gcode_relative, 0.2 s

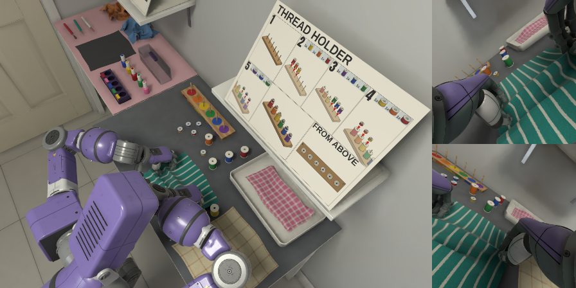R 482 49 46, 4 0 -100, 99 -11 4, 0, tips 15 41 122, 20 55 125, 4 54 124, -13 52 121. L 496 229 15, 4 -1 -100, -99 11 -4, 28, tips 16 -26 124, 21 -68 125, 4 -70 125, -13 -68 121. Base. Camera 274 -368 1081, 34 45 -83, 79 -61 0

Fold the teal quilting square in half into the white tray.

T2 G91 G1 X2.0 Y-0.2 Z-0.1 A0.0 B0.0 C0.0 S20.3
T2 M100 (thumb) 0.1 -1.9 -0.1
T2 M100 (index) 0.0 1.7 0.0
T2 M100 (middle) 0.0 1.2 -0.1
T2 M100 (ring) 0.0 1.5 0.0
